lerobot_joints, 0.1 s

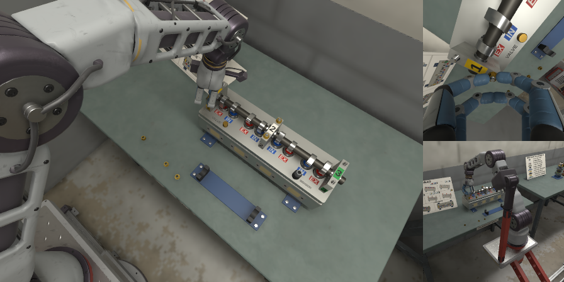R joints 0 37 84 10 65 142, 859 44 1057, -10 16 -98, -83 -55 0, 9, tips 17 -13 130, 18 12 132, -18 5 129, -18 -5 129. Torso joints 470. Base. Camera 559 -248 1639, 32 28 -91, 65 -76 -1
{"j1.pos": -0.3, "j2.pos": 37.4, "j3.pos": 83.6, "j4.pos": 10.3, "j5.pos": 65.3, "j6.pos": 142.0, "grip.pos": 7, "thumb_x.pos": 17.3, "thumb_y.pos": -13.0, "thumb_z.pos": 130.0, "index_x.pos": 18.4, "index_y.pos": 12.0, "index_z.pos": 132.4, "middle_x.pos": -18.4, "middle_y.pos": 4.9, "middle_z.pos": 129.1, "ring_x.pos": -18.4, "ring_y.pos": -5.1, "ring_z.pos": 128.9, "t1.pos": 469.8, "forward.pos": 0.0, "left.pos": 0.0, "turn_left.pos": 0.0}

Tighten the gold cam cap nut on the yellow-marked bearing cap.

{"j1.pos": 0.1, "j2.pos": 36.0, "j3.pos": 86.3, "j4.pos": 13.3, "j5.pos": 59.8, "j6.pos": 165.8, "grip.pos": 0, "thumb_x.pos": 18.0, "thumb_y.pos": 9.6, "thumb_z.pos": 114.8, "index_x.pos": 20.4, "index_y.pos": -22.8, "index_z.pos": 97.2, "middle_x.pos": -18.4, "middle_y.pos": -24.1, "middle_z.pos": 102.5, "ring_x.pos": -18.4, "ring_y.pos": 23.9, "ring_z.pos": 101.9, "t1.pos": 469.8, "forward.pos": 0.0, "left.pos": 0.1, "turn_left.pos": 0.0}
